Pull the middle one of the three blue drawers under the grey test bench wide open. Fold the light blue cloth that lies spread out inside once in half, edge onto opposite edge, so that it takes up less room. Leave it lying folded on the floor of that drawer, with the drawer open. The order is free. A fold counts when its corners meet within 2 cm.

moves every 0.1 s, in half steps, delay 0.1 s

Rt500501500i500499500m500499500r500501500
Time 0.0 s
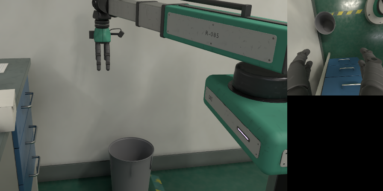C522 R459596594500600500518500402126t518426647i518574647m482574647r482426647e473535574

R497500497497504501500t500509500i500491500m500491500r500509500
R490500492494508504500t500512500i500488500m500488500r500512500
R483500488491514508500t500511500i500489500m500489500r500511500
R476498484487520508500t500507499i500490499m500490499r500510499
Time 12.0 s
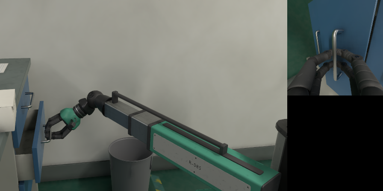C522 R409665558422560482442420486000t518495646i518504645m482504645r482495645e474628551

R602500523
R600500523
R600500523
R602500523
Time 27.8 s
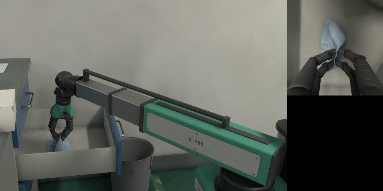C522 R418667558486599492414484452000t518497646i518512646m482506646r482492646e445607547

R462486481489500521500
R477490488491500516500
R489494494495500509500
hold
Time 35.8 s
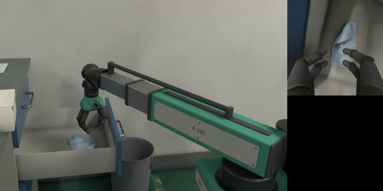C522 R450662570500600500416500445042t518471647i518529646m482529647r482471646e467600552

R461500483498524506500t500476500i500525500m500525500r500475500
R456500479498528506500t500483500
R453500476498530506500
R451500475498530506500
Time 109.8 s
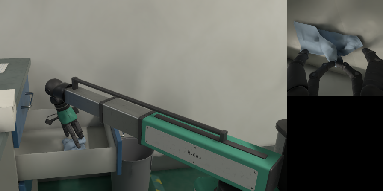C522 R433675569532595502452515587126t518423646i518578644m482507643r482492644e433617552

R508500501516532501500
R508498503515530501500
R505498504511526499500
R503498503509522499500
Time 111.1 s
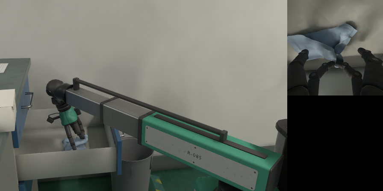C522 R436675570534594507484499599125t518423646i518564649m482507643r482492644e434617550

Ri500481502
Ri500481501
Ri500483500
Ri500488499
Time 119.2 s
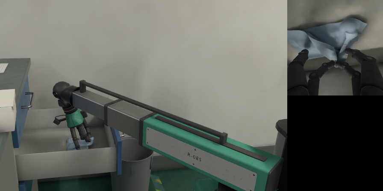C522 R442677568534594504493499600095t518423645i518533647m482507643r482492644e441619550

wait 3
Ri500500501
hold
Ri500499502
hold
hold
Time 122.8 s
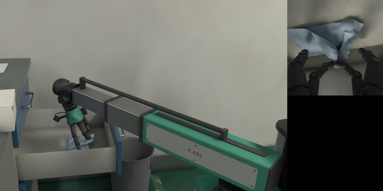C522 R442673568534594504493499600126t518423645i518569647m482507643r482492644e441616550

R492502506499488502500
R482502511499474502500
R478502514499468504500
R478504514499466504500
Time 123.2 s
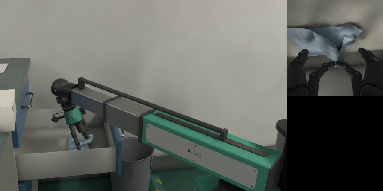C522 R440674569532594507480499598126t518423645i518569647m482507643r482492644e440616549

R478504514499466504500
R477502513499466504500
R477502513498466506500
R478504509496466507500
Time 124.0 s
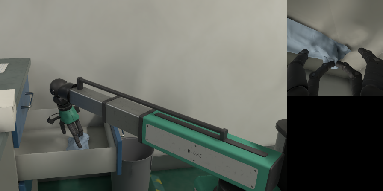C522 R429676574517597515435500576126t518423645i518569647m482507643r482492644e438616549

R477506501491468509500
R478504503489468507500
R478504503491470508500
R480504502491474508500
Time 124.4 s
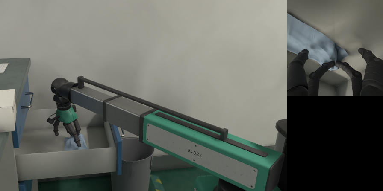C522 R424677575508599511418500557126t518423645i518569647m482507643r482492644e439616552

R489502501494484504500
hold
hold
hold
R491500503497494501500
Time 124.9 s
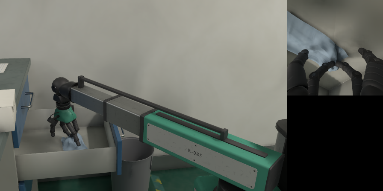C522 R422677575504600508413499549126t518423645i518569647m482507643r482492644e439616554

R479500506493490502500
R475500506493488502500
R475500506492488504500
R477502507492488504500
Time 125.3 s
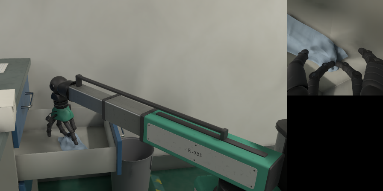C522 R418677576502600504409500542126t518423645i518569647m482507643r482492644e436616557

R478500508493488502500
R486500504
R496500501499498502500
hold
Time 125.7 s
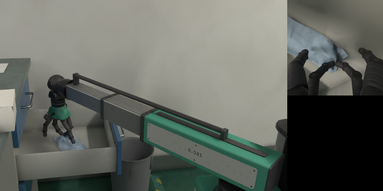C522 R414677577500600500407500536126t518423645i518569647m482507643r482492644e432616561

hold
R503500499509492497500
R503498497519484494500
R506496496523478493500
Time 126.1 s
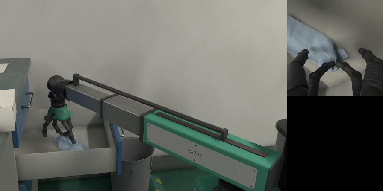C522 R414677577501600505405500532126t518423645i518569647m482507643r482492644e433616559

R506492496525476494500
R506490496525478496500
R505490497522482497500
R503492499513488498500
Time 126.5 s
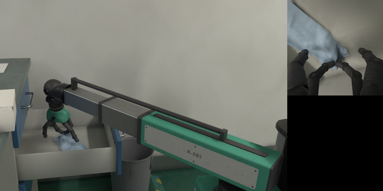C522 R415676576503597523401499516126t518423645i518569647m482507643r482492644e433616548

hold
R500500500
hold
Rt500506501
Rt500516504
Rt500527506
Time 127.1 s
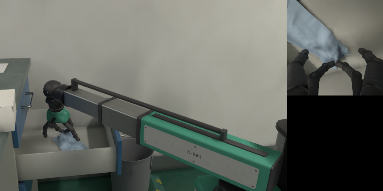C522 R416675576502596527401499512126t518425646i518569647m482507643r482492644e434616545

Rt500527504
Rt500521500
Rt500515498
Rt500513496
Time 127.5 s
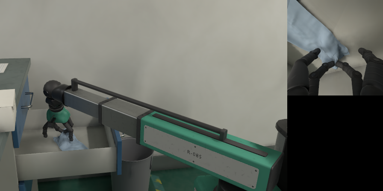C522 R416675576502596527401499512097t518456651i518569647m482507643r482492644e434616545

Rt500510496
Rt500506498
hold
hold
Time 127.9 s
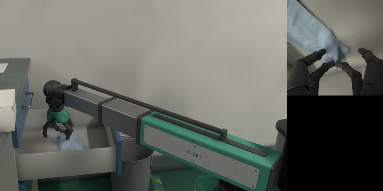C522 R416675576502596527401499512083t518470647i518569647m482507643r482492644e434616545

R500504500
R500516500e501516498
R500526500e501528498
R500526500e501526498
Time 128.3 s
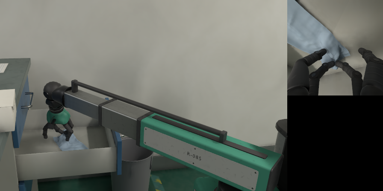C522 R416677576502596527401499512082t518471647i518569647m482507643r482492644e434617545

R500514500e501516498
R500504500
Rt501498501
Rt501497501
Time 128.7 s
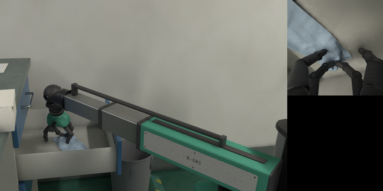C522 R416680576503596527401500512081t518472646i518569647m482507643r482492644e434621545

Rt502496502
Rt501491501
Rt500475500
Rt500472499
Rt499472498
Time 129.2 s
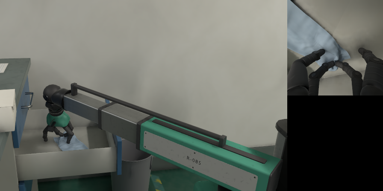C522 R415680576503596527401500512092t518461646i518569647m482507643r482492644e433621545

Rt499472494
Rt500489499
Rt500501503
Rt501506505
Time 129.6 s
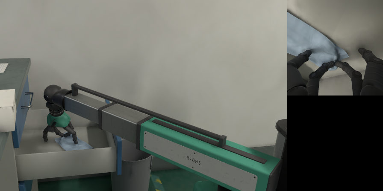C522 R416680576503596527401499512120t518433643i518569647m482507643r482492644e434621545

Rt500501503
Rt500496501
Rt500494500
Rt501495500
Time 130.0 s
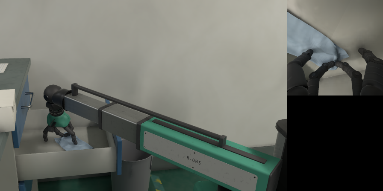C522 R416680576503596527401499512119t518434647i518569647m482507643r482492644e434621545

hold
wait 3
R500498500
R500488500e503488497
R500480500e503480497
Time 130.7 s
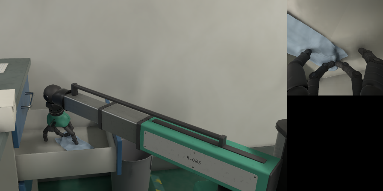C522 R416679576503596527401500512123t518430647i518569647m482507643r482492644e434620545

R500482500e503484499
hold
R500500500
hold
hold
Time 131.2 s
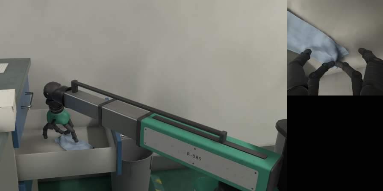C522 R416677576502596527401499512123t519430647i518569647m482507643r482492644e434617545

R500506500491498501500
R501510503478494501500
R501512504471492499500
R501508504469490498500
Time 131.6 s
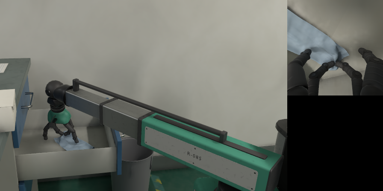C522 R416678576501598517400500509123t519430647i518569647m482507643r482492644e434618549

R501506503468490500500
R503500503466490499500
R501498504470490496500
R501496504476492496500
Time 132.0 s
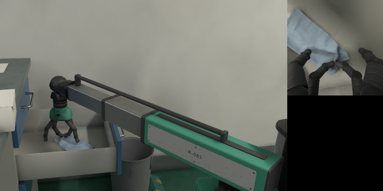C522 R416679576502600493400502501123t519430647i518569647m482507643r482492644e434618562

R499496502485496499500
hold
hold
R500500500
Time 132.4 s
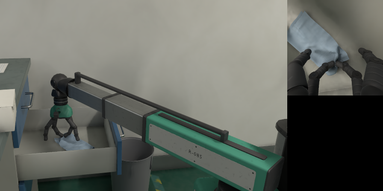C522 R416678576503599484400503498123t519430647i518569647m482507643r482492644e432618569

R500506500
R500512500e500512500
R500514500e500514500
hold
hold
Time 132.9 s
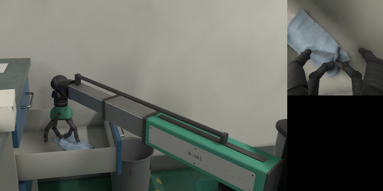C522 R416680576503599484400503498123t519430647i518569647m482507643r482492644e433620569

hold
hold
R500502500
hold
R500502500
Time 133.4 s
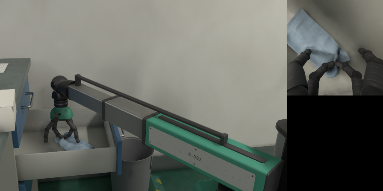C522 R416681576503599485400503498123t519430647i518569647m482507643r482492643e433620569

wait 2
Rm500511503
Rm500513503
R500502500m500514504
Rm500517505
Rm500517504
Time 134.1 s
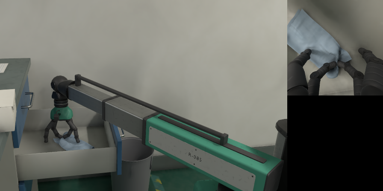C522 R416681576503599485400503499123t519430647i518569647m482513643r482497641e433620569

hold
Rm500517504
Rm500517504
Rm500517504
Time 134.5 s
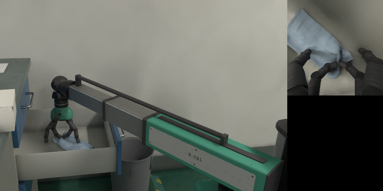C522 R416681576503599485400503499123t519430647i518569647m482517643r482501640e433620569

Rm500517504
Rm500517504
Rm500517503
Rm500517503r500491506
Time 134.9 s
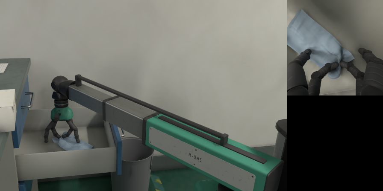C522 R416681576503599485400503499123t519430647i518569647m482520643r482502639e433620569

Rm500517503r500486507
Rm500517503r500487506
Rm500517502r500490504
Rm500517502
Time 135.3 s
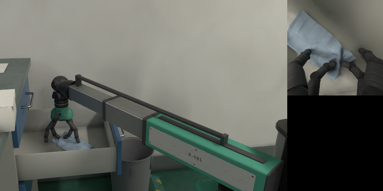C522 R416681576503599485400502499123t519430647i518569647m482526643r482496643e433620569

Rm500517502
Rm500517502
Rm500517502
hold
hold
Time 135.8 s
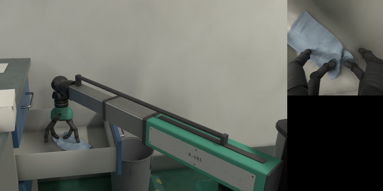C522 R416681576503599485400502499123t519430647i518569647m482531642r482496643e433620569

Rm500514502
R498500499m500512502
R498496499m500511502
Rm500509502
Rm500505503
R500498500m500501503
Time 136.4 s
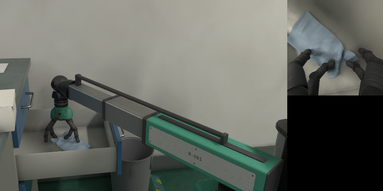C522 R416680576503599485400503499123t519430647i518569647m482538644r482492645e433620569

Rm500498503
R500500500m500496503
Rm500496503
R502502501497500501500m500497503
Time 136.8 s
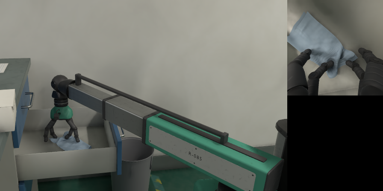C522 R416680576502599485400502498123t519430647i518569647m482537646r482489646e433619569

R504502501494502511500m500499502
R504500501491504516500m500502502
Rm500504500
R500498500497500501500m500504498
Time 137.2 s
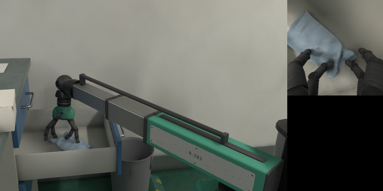C522 R416680577494598482400494500123t519430647i518569647m482536649r482489645e438619570

Rm500501498
hold
hold
Rm500488500r500509498
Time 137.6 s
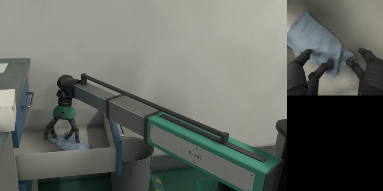C522 R416680577493598481400493500123t519430647i518569647m482538647r482489646e438619571

Rm500490501
Rm500483497
Rm500483496
Rm500483495r500501499
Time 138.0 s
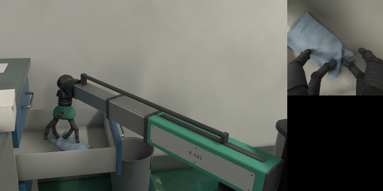C522 R416680577493598481400493500123t519430647i518569647m482524646r482497644e438619571

Rm500484494
Rm500485494
Rm500486494
Rm500487494
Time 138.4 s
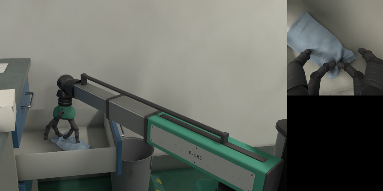C522 R416680577493598481400493500123t519430647i518569647m482509642r482494644e438619571

Rm500487494
Rm500487494
Rm500487494
Rm500487494
hold
R500490500e500490500
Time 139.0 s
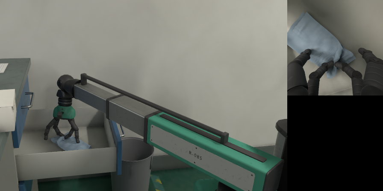C522 R416679577493598481400493500123t519430647i518569647m482505641r482491645e438619571

R500478500e502478501
R500470500e502470501
R500476500e500476500
R500488500
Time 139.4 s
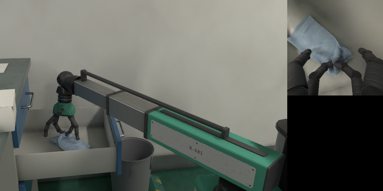C522 R416675577493598481400493500123t519430647i518569647m482504641r482490646e438615571

hold
hold
R510504495509506499500
R520506492520510496500
